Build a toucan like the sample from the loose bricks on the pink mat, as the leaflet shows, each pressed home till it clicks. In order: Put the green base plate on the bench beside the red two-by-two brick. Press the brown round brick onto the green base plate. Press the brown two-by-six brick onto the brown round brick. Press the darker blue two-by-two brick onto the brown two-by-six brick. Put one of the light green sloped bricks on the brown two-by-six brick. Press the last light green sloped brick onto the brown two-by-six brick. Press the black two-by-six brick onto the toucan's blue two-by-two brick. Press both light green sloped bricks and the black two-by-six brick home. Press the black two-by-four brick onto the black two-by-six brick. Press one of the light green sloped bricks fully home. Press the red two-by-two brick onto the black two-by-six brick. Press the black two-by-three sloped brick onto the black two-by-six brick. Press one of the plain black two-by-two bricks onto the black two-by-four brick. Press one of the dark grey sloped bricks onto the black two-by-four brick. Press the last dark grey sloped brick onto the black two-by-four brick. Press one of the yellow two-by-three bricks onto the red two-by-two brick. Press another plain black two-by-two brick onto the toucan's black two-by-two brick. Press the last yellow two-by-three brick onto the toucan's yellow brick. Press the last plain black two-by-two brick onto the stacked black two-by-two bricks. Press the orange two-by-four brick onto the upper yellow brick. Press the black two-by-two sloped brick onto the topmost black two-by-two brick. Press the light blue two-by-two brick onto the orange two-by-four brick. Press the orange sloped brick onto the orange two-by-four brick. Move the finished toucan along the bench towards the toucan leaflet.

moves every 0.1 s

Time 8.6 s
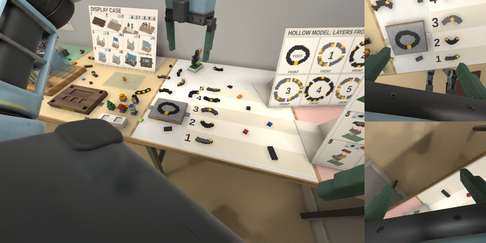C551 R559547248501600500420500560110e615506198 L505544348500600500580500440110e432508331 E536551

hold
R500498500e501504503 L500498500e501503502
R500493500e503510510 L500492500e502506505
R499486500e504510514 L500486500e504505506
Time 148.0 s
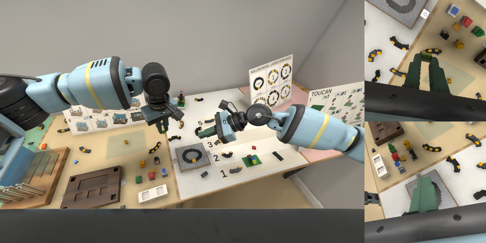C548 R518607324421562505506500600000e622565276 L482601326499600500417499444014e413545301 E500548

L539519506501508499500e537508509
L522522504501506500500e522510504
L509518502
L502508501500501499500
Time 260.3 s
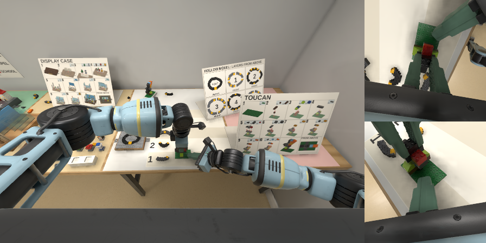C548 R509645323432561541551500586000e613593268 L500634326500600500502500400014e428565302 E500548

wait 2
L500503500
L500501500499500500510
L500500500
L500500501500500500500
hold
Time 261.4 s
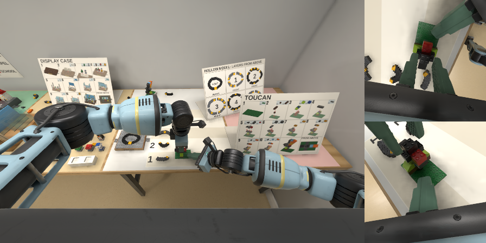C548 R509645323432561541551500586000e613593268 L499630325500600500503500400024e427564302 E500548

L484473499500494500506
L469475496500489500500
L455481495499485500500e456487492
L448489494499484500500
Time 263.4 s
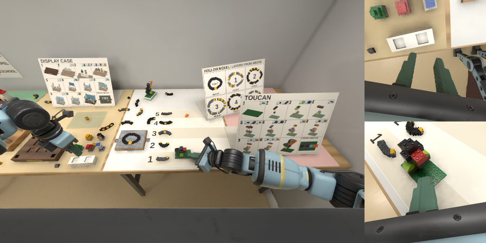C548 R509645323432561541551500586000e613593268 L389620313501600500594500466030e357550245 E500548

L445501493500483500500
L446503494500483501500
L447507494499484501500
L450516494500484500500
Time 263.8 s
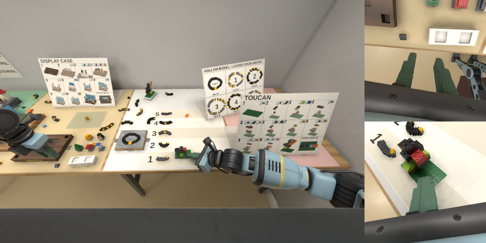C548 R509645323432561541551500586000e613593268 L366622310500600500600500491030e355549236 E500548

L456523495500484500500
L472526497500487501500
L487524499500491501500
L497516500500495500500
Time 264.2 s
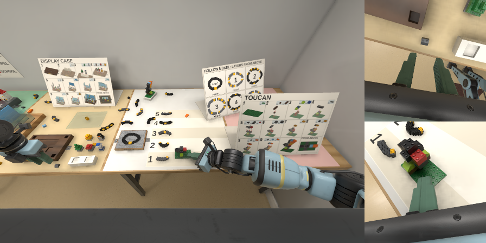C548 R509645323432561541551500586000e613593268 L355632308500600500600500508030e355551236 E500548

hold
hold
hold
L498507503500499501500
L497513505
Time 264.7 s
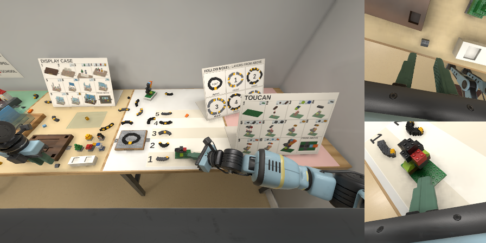C548 R509645323432561541551500586000e613593268 L355634309500600500600500510030e355551237 E500548

L498515505500499500500
L498514504e502501508
L499514501
L500513501
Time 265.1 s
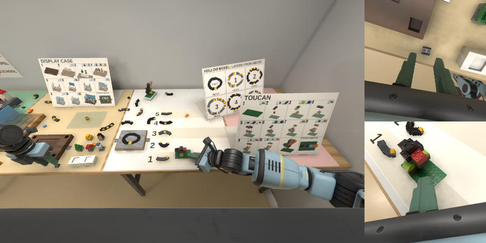C548 R509645324432561541551500586000e613593268 L354640311500600500599500511030e356553240 E500548

L500514500
L500513501
L500512500
L500511500
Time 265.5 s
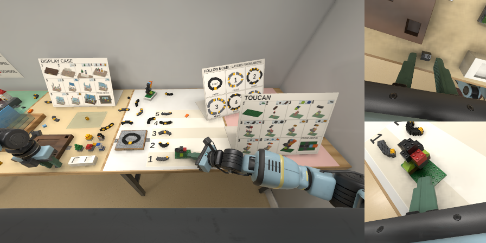C548 R509645323432561541551500586000e613593268 L354646310500600500599500511030e357554242 E500548

L500507501
hold
hold
hold
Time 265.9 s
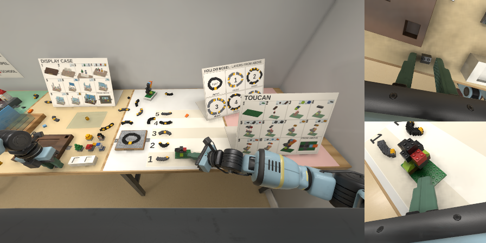C548 R509645324432561541551500586000e613593268 L354648311500600500599500511030e357555243 E500548

L500500500500500500470
hold
hold
hold
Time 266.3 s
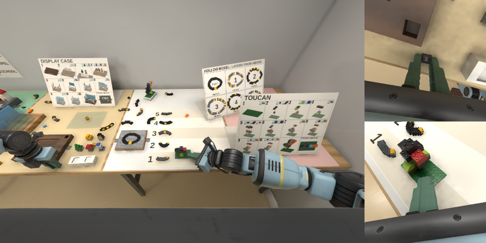C548 R509645324432561541551500586000e613593268 L354648311500600500599500511015e357555243 E500548

L500492500
L500477500
L501461501
L503452501
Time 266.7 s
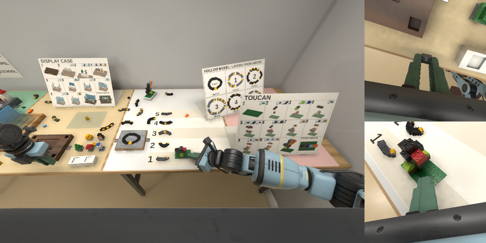C548 R509645324432561541551500586000e613593268 L355635311500600501599500511014e356552239 E500548

L514454502499501500500
L531463503
L544475504500501500500
L551486505500501500500
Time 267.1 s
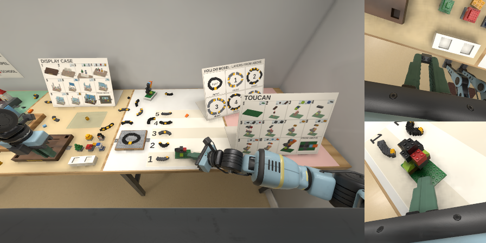C548 R509645324432561541551500586000e613593268 L369621311499600501600501509014e355549237 E500548

L554494505
L555498505499501499500e504501519
L556500505
L556500505500501500500
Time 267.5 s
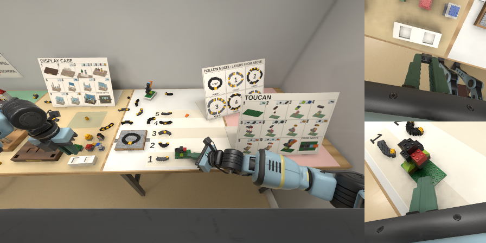C548 R509645323432561541551500586000e613593268 L393619313500600500600500508014e357550244 E500548

L555501504500501500500
L555501505
L555501506500501499500
L555501505e519504536
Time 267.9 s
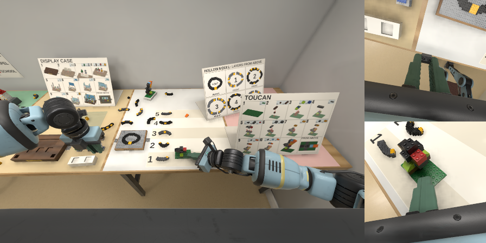C548 R509645323432561541551500586000e613593268 L417620315500600500600500507014e363553258 E500548

L555500504500501500500e522503537
L555500505e526504538
L555501505500501500500
L555501505
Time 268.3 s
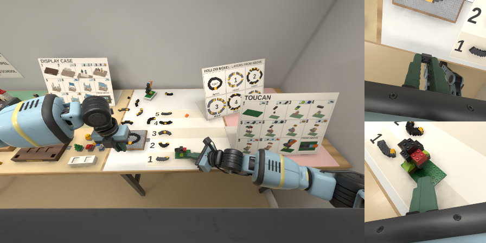C548 R509645323432561541551500586000e613593268 L441620317499600500600501506014e374555275 E500548

L555500505500501499500
L555500505
L555500505500501500500e541503532
L555501504e544502530
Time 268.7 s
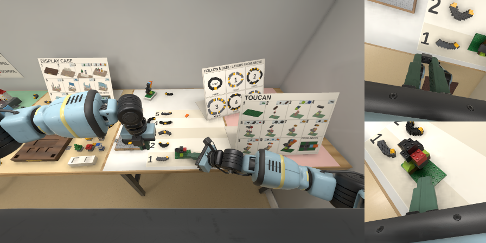C548 R509645323432561541551500586000e613593268 L465620318500600500600500504014e391557289 E500548

L555501505e546503525
L554501505501501499500e547504521
L554504505e549505518
L554509504500501500500
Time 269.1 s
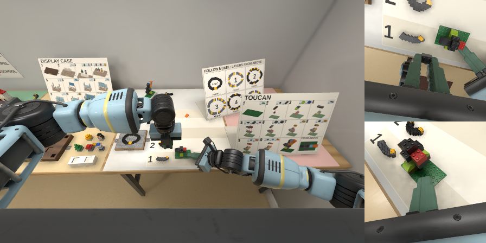C548 R509645323432561541551500586000e613593268 L489621320500600500600500503014e412559299 E500548

L545511504
L529516503500501499500
L514515502
hold
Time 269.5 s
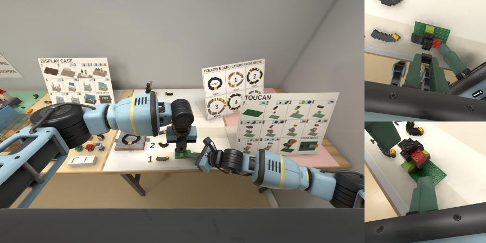C548 R509645323432561541551500586000e613593268 L500627321500600500600500502014e425564302 E500548

hold
hold
hold
L500505500
L500510500
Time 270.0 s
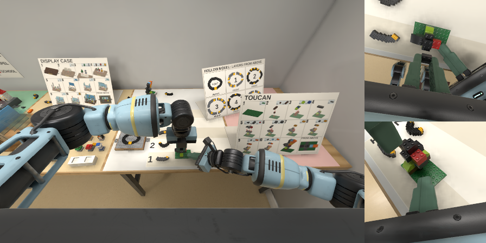C548 R509645323432561541551500586000e613593268 L500628321500600500600500502014e425564302 E500548

L500513500
L500512501
L500512500
L500511500
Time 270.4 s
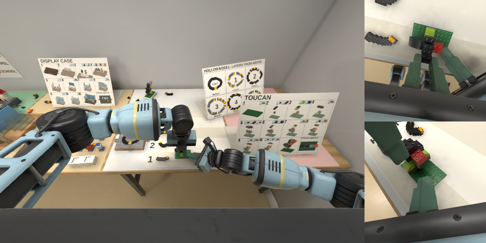C548 R509645323432561541551500586000e613593268 L500633321500600500600500502014e426567301 E500548

L500507500
hold
hold
L499501501
L499502502
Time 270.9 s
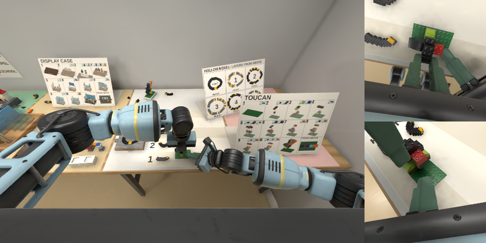C548 R509645323432561541551500586000e613593268 L500634321500600500600500502014e426568301 E500548

L498503502500500501500
L498502502
hold
L499501501
L500501501
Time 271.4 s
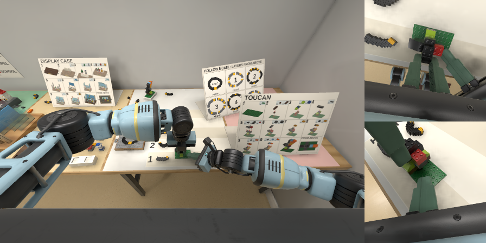C548 R509645323432561541551500586000e613593268 L500634321500600500600500502014e426568301 E500548

hold
hold
L501501501
hold
L502501501
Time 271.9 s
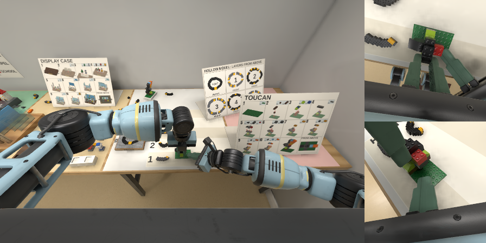C548 R509645323432561541551500586000e613593268 L500634321499600500600501502014e427568301 E500548

hold
L500501501
hold
L499500501
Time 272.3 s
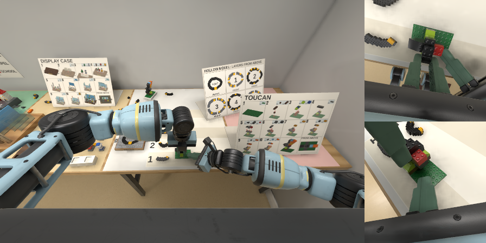C548 R509645323432561541551500586000e613593268 L500634321499600500600501502014e427568301 E500548

L499501501
L499501501
hold
hold
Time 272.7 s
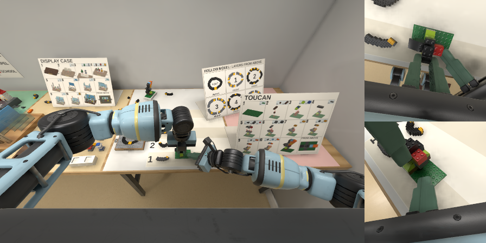C548 R509645323432561541551500586000e613593268 L500634321500600500600500502014e426568301 E500548

L500501501500500500500
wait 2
L500502500499500499500
L500502500498500499500
L500502500498500499500
L500503500498500499500
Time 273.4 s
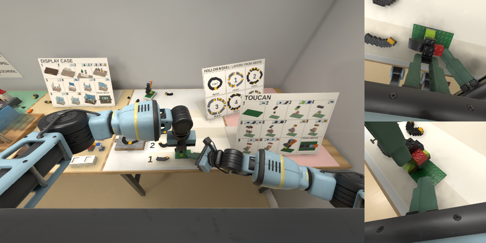C548 R509645323432561541551500586000e613593268 L500634321501600498600499502014e426568301 E500548

hold
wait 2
L500503501
L500504502
L499505502
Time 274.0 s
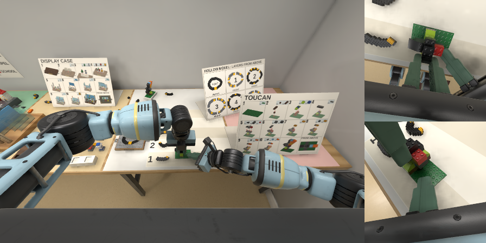C548 R509645324432561541551500586000e613593268 L500634321501600497600499502014e426568301 E500548

L499506502
hold
hold
L500503501502500501500
L500501500503500502500
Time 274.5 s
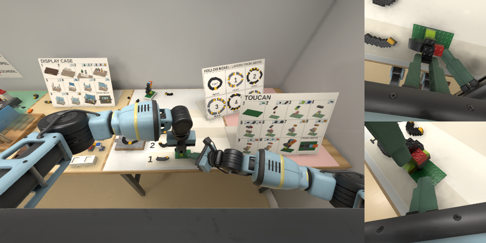C548 R509645323432561541551500586000e613593268 L500634321501600499600499502014e426568301 E500548

hold
hold
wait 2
L499501501
L498501501
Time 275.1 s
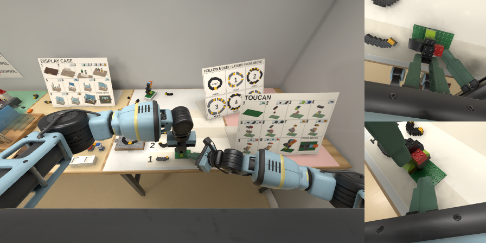C548 R509645323432561541551500586000e613593268 L500634321500600500600500502014e426568301 E500548

L498502501
L499502501
L500501501
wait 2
L501502501
L501501501
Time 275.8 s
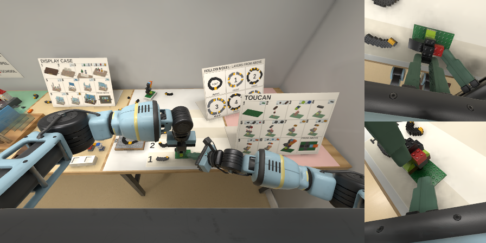C548 R509645323432561541551500586000e613593268 L500634321500600500600500502014e426568301 E500548

L501501501
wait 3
L500501500
hold
L499501500
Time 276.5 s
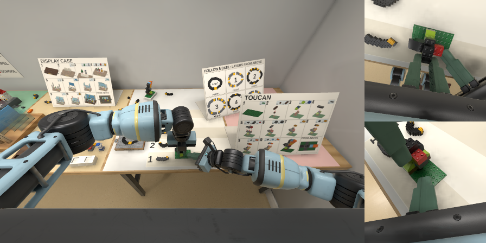C548 R509645323432561541551500586000e613593268 L500634321500600500600500502014e426568301 E500548

hold
hold
L500501501
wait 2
L500502501500500499500
L500503501499500499500
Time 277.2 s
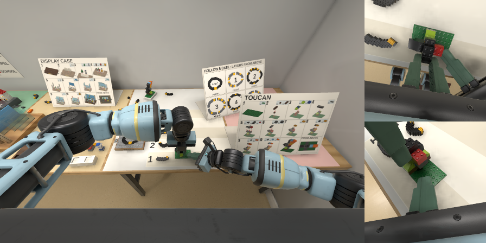C548 R509645323432561541551500586000e613593268 L500634321500600500600500502014e426568301 E500548

L500503501499500499500
L500503501499500499500
L500504501499500499500
hold
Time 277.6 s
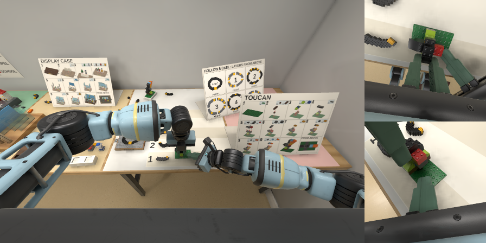C548 R509645324432561541551500586000e613593268 L500634321501600498600499502014e426569301 E500548

hold
L500504501499500499500
L499505501
hold
L499506502500500499500
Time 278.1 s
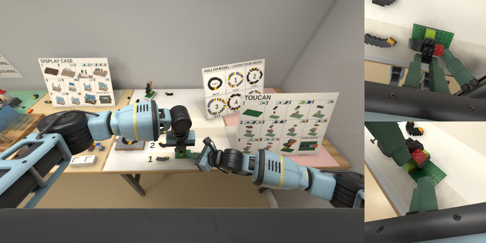C548 R509645324432561541551500586000e613593268 L500634321502600498600498502014e425569301 E500548

hold
hold
L500504501501500501500
L500502501502500503500
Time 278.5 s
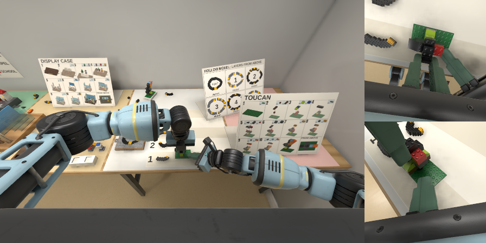C548 R509645324432561541551500586000e613593268 L500634321502600498600498502014e425569301 E500548

L500501501
L500501501501500501500
hold
hold
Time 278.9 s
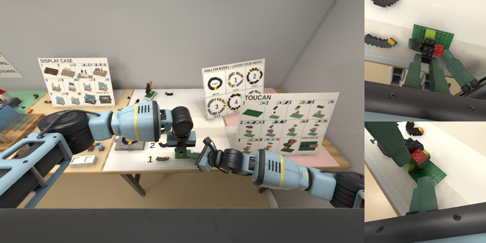C548 R509645323432561541551500586000e613593268 L500634321500600500600500502014e426568301 E500548

L499501501
L498502501
L497502502
hold
L498501502
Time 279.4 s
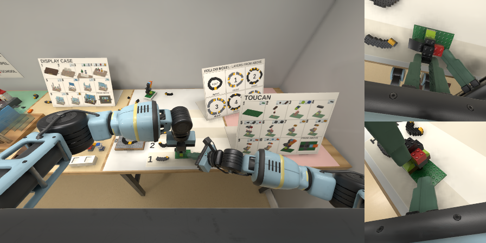C548 R509645323432561541551500586000e613593268 L500634321501600500600499502014e425568301 E500548

hold
L499502502
hold
L500501501
hold
L501501501
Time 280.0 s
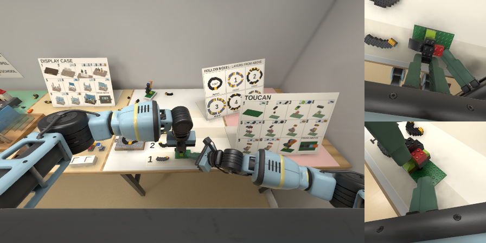C548 R509645323432561541551500586000e613593268 L500634321500600500600500502014e426568301 E500548

hold
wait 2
L500501501
L499501501
hold
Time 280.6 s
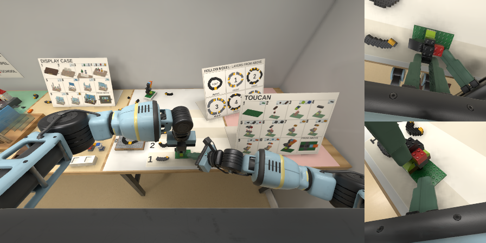C548 R509645323432561541551500586000e613593268 L500634321500600500600500502014e426568301 E500548

L498501501
hold
L499502501
L500502501
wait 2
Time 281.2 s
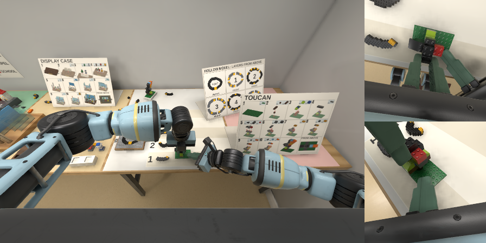C548 R509645323432561541551500586000e613593268 L500634321500600500600500502014e426568301 E500548

L500502501499500499500
L500502501498500498500
L500503501497500498500
L500503501497500498500
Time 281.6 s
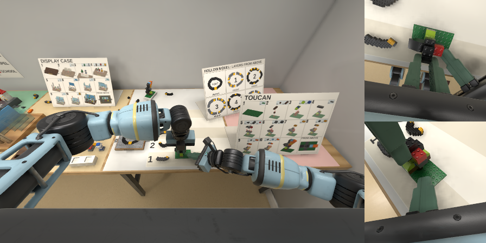C548 R509645323432561541551500586000e613593268 L500634321502600497600498502014e425569300 E500548

hold
hold
L500504501
L499505501
L499506502
hold
L499507502
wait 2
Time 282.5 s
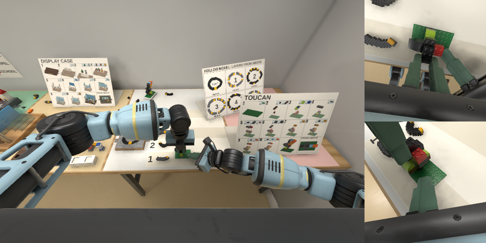C548 R509645324432561541551500586000e613593268 L500634322503600496600497502014e425569300 E500548

L500504501502500502500
L500501501504500503500
L500501501503500503500
hold
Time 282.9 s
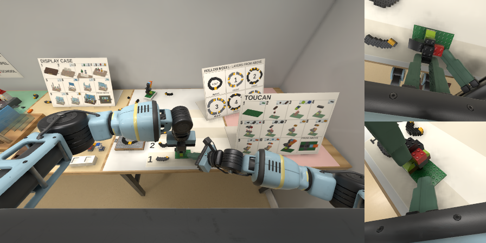C548 R509645323432561541551500586000e613593268 L500634321500600500600500502014e426569300 E500548

hold
hold
L499501501
L499501502
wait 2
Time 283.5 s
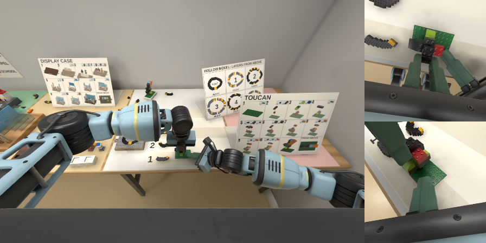C548 R509645323432561541551500586000e613593268 L500634322500600500600500502014e426569301 E500548

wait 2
L500502501
hold
L501501501
hold
L502501501
hold
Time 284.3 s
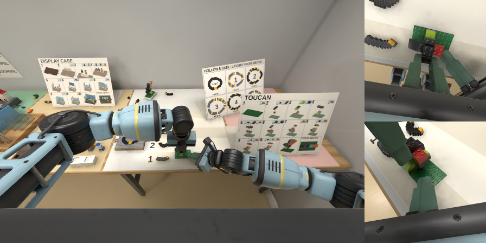C548 R509645323432561541551500586000e613593268 L500634322499600500600501502014e427569301 E500548

hold
L500501501
L499501501
hold
hold
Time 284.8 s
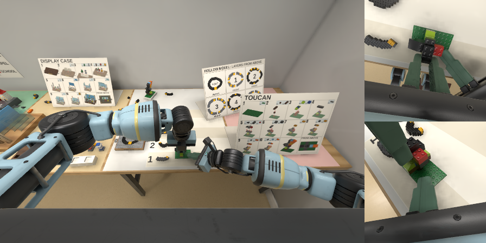C548 R509645323432561541551500586000e613593268 L500634322500600500600500502014e426569301 E500548

L499501501
hold
hold
L500502500
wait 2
L500502501498500500500
L500502501497500500500
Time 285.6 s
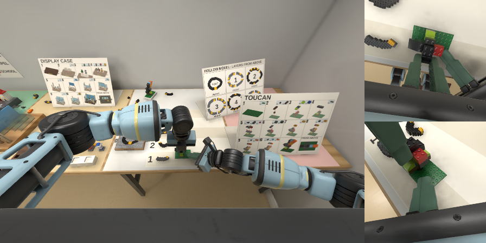C548 R509645323432561541551500586000e613593268 L500634322500600499600500502014e426569301 E500548

L500503501497500499500
L499503501497500499500
hold
hold
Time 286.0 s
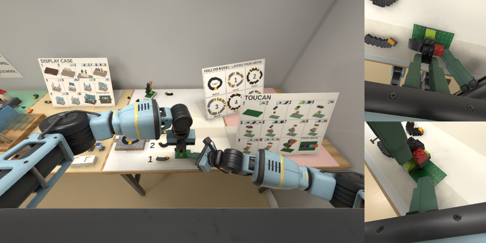C548 R509645324432561541551500586000e613593268 L500634322501600495600499502014e426569301 E500548

L500504501
L500505501
L499506502
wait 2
L500504501503500501500
L500502500505500501500
